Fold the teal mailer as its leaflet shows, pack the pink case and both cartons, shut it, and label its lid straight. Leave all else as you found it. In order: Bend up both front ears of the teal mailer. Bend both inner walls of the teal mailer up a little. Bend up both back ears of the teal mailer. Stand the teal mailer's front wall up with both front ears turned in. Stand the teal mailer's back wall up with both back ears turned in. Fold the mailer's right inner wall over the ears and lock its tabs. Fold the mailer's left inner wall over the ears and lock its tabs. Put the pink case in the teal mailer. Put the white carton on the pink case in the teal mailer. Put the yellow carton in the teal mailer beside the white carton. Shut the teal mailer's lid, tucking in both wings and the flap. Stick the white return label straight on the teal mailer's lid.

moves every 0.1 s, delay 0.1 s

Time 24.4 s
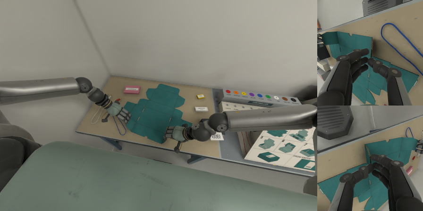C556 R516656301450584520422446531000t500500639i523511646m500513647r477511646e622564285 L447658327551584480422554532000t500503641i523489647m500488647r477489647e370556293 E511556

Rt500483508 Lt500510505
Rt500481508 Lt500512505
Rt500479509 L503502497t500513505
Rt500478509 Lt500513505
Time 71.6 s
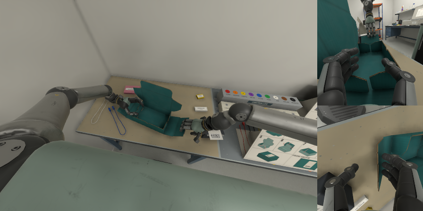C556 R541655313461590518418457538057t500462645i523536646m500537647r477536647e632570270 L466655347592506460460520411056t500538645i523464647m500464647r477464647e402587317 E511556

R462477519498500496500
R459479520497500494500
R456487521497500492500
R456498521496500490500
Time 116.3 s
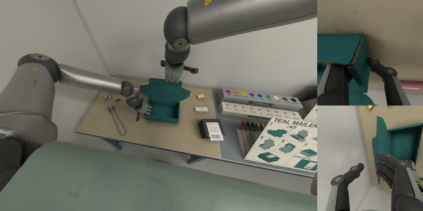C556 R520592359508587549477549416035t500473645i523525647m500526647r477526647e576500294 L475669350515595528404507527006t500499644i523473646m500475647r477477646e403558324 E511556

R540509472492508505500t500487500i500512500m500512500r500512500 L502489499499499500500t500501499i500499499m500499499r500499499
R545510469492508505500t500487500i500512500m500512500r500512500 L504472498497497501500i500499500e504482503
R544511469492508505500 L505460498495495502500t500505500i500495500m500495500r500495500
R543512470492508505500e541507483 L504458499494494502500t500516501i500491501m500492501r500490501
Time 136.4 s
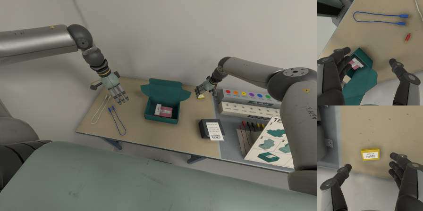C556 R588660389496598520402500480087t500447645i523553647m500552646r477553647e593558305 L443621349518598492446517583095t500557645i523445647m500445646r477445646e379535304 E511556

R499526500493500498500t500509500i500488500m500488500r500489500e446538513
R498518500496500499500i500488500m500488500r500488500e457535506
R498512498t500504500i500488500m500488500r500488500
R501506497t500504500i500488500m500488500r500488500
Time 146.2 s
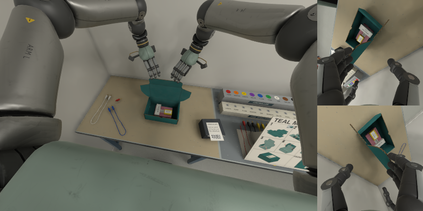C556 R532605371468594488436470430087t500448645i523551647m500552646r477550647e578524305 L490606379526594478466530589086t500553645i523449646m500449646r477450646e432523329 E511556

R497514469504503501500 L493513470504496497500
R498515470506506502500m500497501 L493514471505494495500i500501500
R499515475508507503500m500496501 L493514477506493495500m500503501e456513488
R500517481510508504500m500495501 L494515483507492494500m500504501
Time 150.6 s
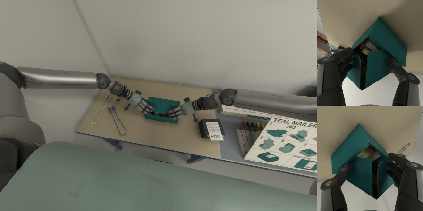C556 R528647339439576522435468431085t500447645i523551647m500550647r477550647e626559281 L483649347566575499466532588085t500553645i523450647m500450647r477448647e383553310 E511556

R499499499t500503500 Lr500506500
Rt500503500 Lt500499500r500506500
Rt500503500
hold
R499498500
Rr500498500 Lt500498500
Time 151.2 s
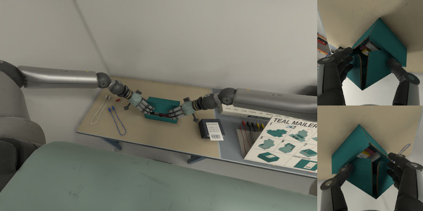C556 R527647339439576522435468431085t500448645i523551647m500550647r477550647e626559281 L483649347566575499465532588086t500553645i523450647m500450647r477449646e383553310 E511556

hold
R499499499 Lr500506501
Rr500499500
L492497500
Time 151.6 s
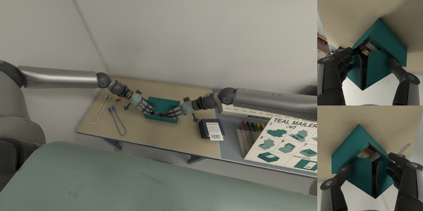C556 R527647339439576522435468431085t500448645i523551647m500550647r477549647e625559281 L483649347566575499465532588085t500553645i523450647m500450647r477449647e383553310 E511556

L477491501t500498500
L472482504496499502500t500499500
Rt500502501 L483473510490498505500r500502500
L496469516485497507500t500501500r500497500
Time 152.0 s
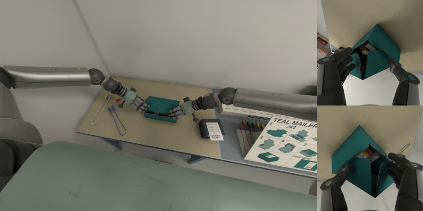C556 R527646339439576522436468430085t500448645i523551647m500551647r477551646e626559282 L474642350563577495463536585084t500552645i523450647m500449647r477455647e380549306 E511556

L505469519483497508500r500495499e527478526
Re498498502 L515473520483497508500e536479531
Rm500499499 L526479522484497508500
Rt500501500r500496501 L536488523485497507500
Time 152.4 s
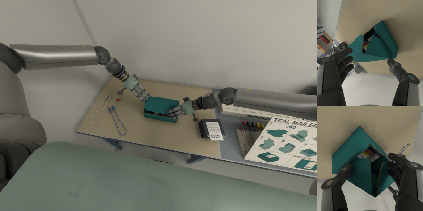C556 R527646339439576522436468430084t500449645i523551647m500551647r477552646e625558282 L479630359555581477453552572085t500552645i523450647m500449647r477450646e394541319 E511556

Rr500495501 L544496522486497506500
Rt500501500 L547502522488497506500
Rt500500499 L549503522488498506500
Rr500494501 L548507518490498505500
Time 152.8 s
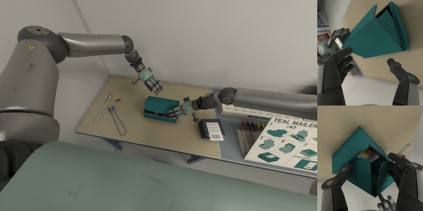C556 R527646339439576522436468430084t500449645i523551647m500551646r477552647e625558281 L498630369548579463445561558085t500552645i523450647m500449647r477450646e425542332 E511556

L547514513493498503500
Rr500494500 L544522507496499502500
Rt500500501r500493500 L539529502
L527535498
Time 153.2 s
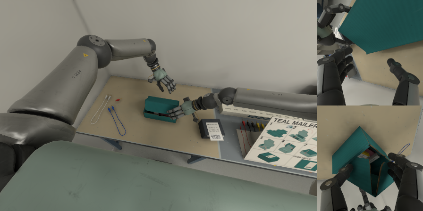C556 R527646339439576522436468430085t500448645i523551647m500550646r477552647e625558281 L518639373546578457442563552085t500552645i523450647m500449647r477450646e453552334 E511556

L511538496
R500500498500504499500 L501530495
R500499496500509499500t500501500 L497514495
R500499494500513500500r500494500 L497502495501499500500
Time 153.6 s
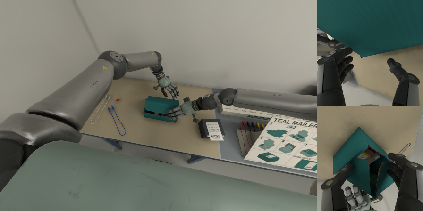C556 R527646338441576526431469435085t500448645i523551647m500550646r477550647e626559280 L521652371546578457442563552085t500552645i523450647m500449647r477450646e458561332 E511556

R501499493500515500500 L498498494
R501499494500515500500 L498499494501500501500
R501499494500514500500t500499500 L498499494
R501501498501511499500 L498500491
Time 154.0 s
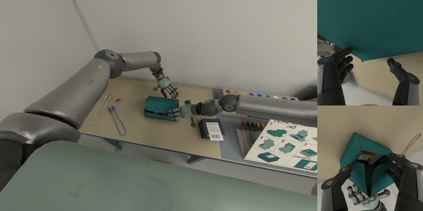C556 R528646336447576538419468451084t500449645i523551647m500550646r477549646e628561277 L521651370546579459442562553085t500552645i523450647m500449647r477450646e454559333 E511556

R501506503r500497501e497502504 L498501488501500501500
R501509507 L498502488502500502500
R501506510 L498502490
R501503508 L499502493501501501500
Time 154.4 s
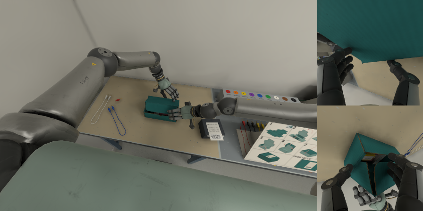C556 R529649338449576541417469454085t500448645i523551647m500550646r477551647e627562278 L520651367545580460441560553085t500552645i523450646m500449647r477450646e450558334 E511556

R500501505500501500500
Rr500494500 L499502495501500501500
hold
Lt500499500
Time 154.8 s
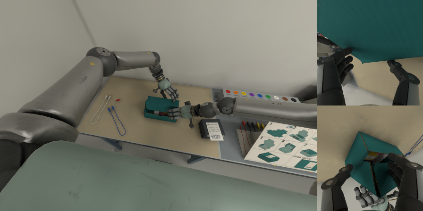C556 R529650339449576541417469454085t500448645i523551647m500550646r477551647e627563278 L520651367544580460440560554085t500553645i523450646m500449647r477450646e449558334 E511556

Rr500494500 Li500499501
R499502500 L500502495502500502500
R498509496r500494500 L502504493506500506500
R498513492 L502505492509500508500
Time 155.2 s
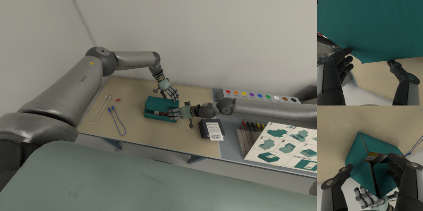C556 R529652338450576541417469454085t500448645i523551647m500550646r477550646e627564278 L521652366542583463439556556085t500552645i523448647m500449647r477450646e449557334 E511556

R498513490 L502506492511500507500
R498509488 L502506494512499506500i500502500
R497503485 L502506496512499506500e497492499
R501495482 L502507498512499506500i500505501
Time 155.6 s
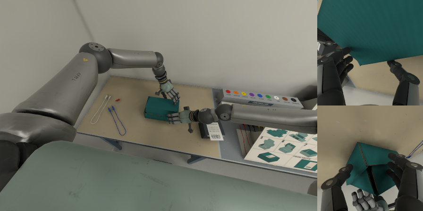C556 R528656333450576541416469455085t500448645i523551647m500550646r477547646e628567276 L521653365534591477434541563085t500552645i523446646m500449647r477450646e446553335 E511556

R508489479r500501501 L503507498513499506500
R515484480r500504500e514487482 L503506498513499507500i500506501
R520482482 L503506499511498509500i500506501
R524483485r500503500 L502506499509498509500i500506500
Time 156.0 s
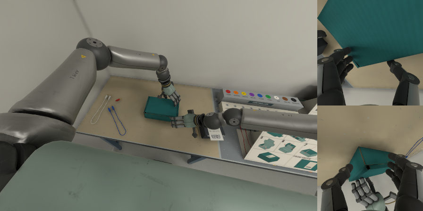C556 R534650325450576541416469455085t500448645i523551647m500550646r477549647e634563268 L522656366525597493430523568084t500552645i523447647m500449647r477450646e448551335 E511556

R528486487r500502500 L501506499508498508500t500501500i500506500
R521490491 L500506499506499506500i500506501
R510496496
Li500506502
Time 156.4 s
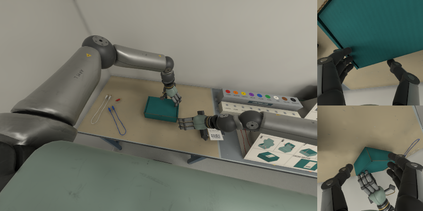C556 R543646321450576541416469455085t500448645i523551647m500550646r477550647e639560259 L523656366518598499428514568085t500552645i523449645m500449647r477450646e451549335 E511556

hold
hold
Li500507503
R501499498500501501500t500502500i500499500m500497501r500499500 L499505500i500508503
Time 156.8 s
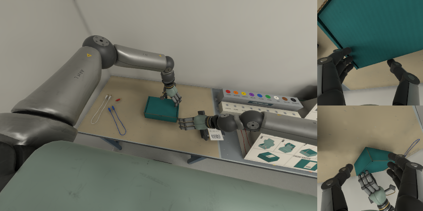C556 R543646321450576541416469455085t500448645i523551647m500550646r477550647e640560258 L523656366518598498428515568085t500552645i523448645m500449647r477450646e452549335 E511556

R504499491500506506500t500505500i500495500m500494501r500495500 L499496500
R507500483501511511500t500509500i500492500m500491501r500492500 L499485500504499502500
R509499479502513513500t500511500i500489500m500489500r500489500 L497476500504501502500
R509498477502513513500i500488500m500489500r500488500 L494473500503504502500i500497499
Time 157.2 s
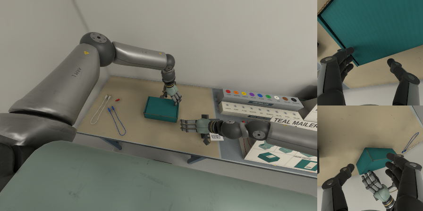C556 R546646315446568549416458466070t500454645i523544647m500542647r477544647e643562244 L522650366516599501428511569085t500552645i523455648m500449647r477450646e450545334 E511556

R508498477502514513500t500507500i500488500m500489500r500488500 L490477503503506502500i500495498
R508499479502514513500t500505500i500488500m500489500r500488500 L488483506503507503500
R508500480502513514500t500507500i500488500m500488500r500488500 L487488507503508503500i500497499
R509501481501513514500t500509500i500489500m500489500r500489500 L488491506503508503500
